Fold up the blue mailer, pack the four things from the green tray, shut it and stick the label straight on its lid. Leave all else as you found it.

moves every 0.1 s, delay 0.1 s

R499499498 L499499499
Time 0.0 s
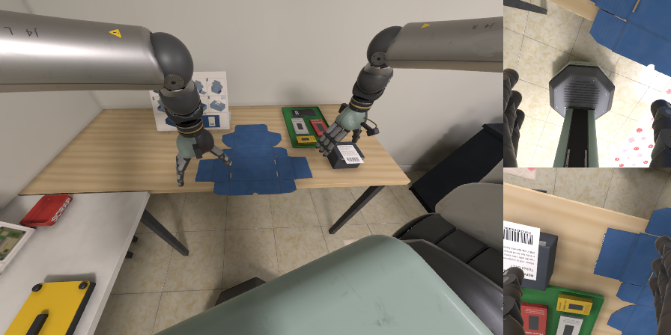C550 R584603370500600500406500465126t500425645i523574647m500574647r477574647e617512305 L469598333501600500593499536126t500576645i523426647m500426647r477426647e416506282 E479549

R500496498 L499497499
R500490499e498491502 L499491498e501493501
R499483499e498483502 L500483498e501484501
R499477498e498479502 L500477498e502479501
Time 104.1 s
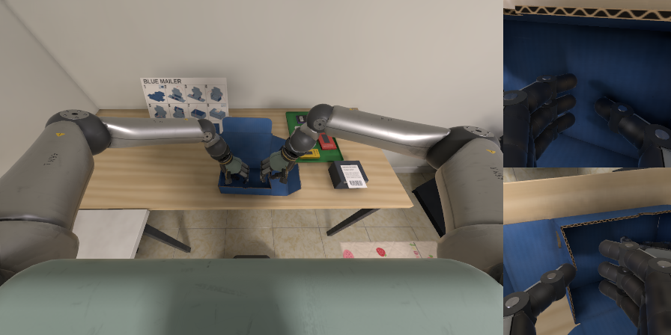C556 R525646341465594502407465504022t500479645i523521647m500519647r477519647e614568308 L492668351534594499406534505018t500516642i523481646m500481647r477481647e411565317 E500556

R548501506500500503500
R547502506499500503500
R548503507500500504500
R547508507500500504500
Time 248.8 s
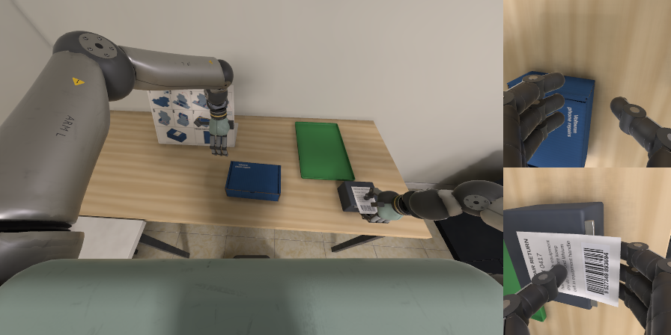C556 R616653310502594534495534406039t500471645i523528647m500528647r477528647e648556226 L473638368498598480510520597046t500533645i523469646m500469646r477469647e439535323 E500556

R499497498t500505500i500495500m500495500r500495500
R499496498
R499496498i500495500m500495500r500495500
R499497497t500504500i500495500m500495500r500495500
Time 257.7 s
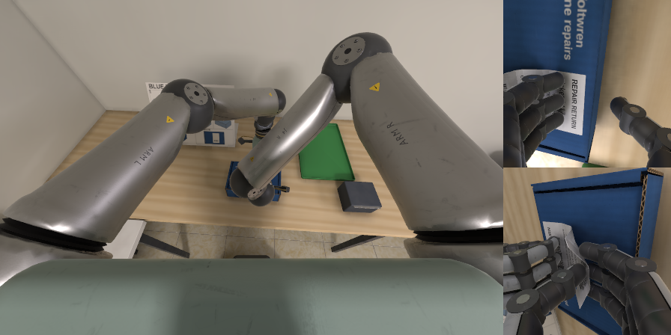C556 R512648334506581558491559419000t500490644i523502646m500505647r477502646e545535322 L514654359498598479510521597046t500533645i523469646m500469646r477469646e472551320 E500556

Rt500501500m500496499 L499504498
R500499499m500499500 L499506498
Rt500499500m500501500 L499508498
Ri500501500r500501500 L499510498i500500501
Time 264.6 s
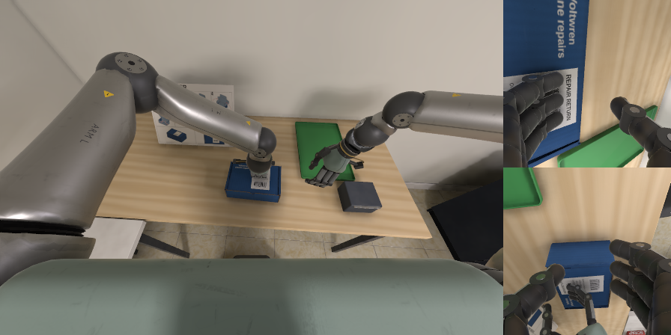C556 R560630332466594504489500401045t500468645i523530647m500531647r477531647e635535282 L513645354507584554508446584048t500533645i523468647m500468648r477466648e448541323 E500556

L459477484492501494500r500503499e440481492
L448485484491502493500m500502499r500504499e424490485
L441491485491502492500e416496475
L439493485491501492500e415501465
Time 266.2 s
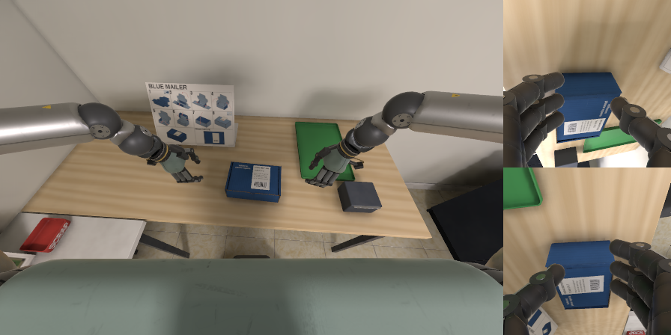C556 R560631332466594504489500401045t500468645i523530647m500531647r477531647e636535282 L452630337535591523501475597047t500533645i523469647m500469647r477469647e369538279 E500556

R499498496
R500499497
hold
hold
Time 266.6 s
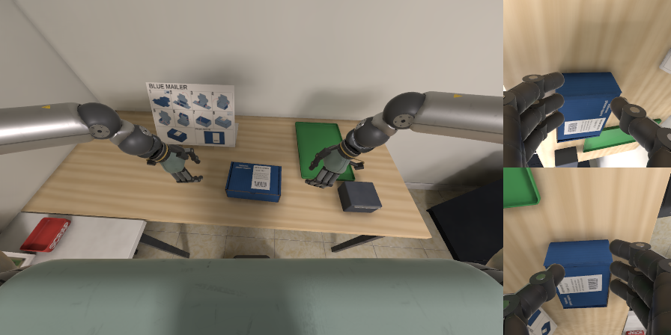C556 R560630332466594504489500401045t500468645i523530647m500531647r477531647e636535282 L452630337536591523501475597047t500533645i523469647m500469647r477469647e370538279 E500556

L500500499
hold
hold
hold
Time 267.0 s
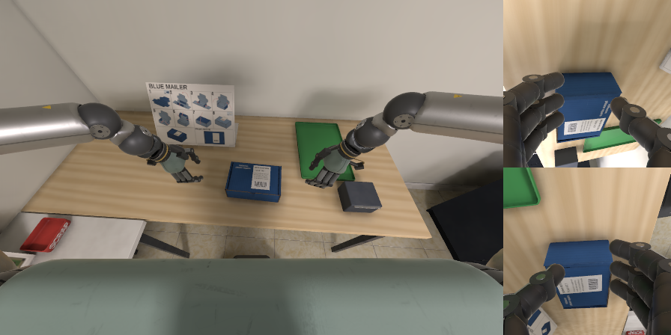C556 R560630332466594504489500401045t500468645i523530647m500531647r477531647e636535282 L452630337535591523501475597047t500533645i523469647m500469647r477469647e370538279 E500556

hold
hold
hold
hold
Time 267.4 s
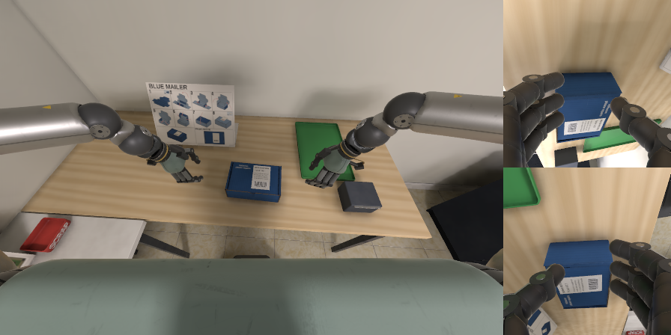C556 R560630332466594504489500401045t500468645i523530647m500531647r477531647e636535282 L452630337535591523501475597047t500533645i523469647m500469647r477469647e370538279 E500556

done
